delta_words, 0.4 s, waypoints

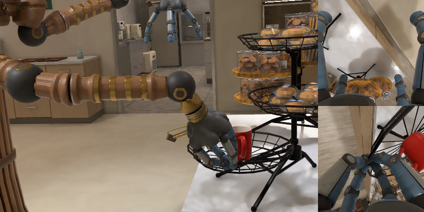R 173 430 1187, 46 85 27, 74 -53 41, 2, tips 0 -10 179, 14 5 181, 0 12 179, -14 -3 181. L 50 107 1838, 2 100 -3, -99 2 10, 195, tips 0 110 179, 110 0 179, 0 -110 179, -110 0 179. Camera 1446, -1 21 98, 100 6 0

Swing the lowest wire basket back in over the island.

R left 21 away 17 cw 3 close 2t500518489i472495482m500474483r529503481 L right 4 down 11 near 12 tipnear 1 tipright 1 close 25t500485500i483500500m500517500r517500500
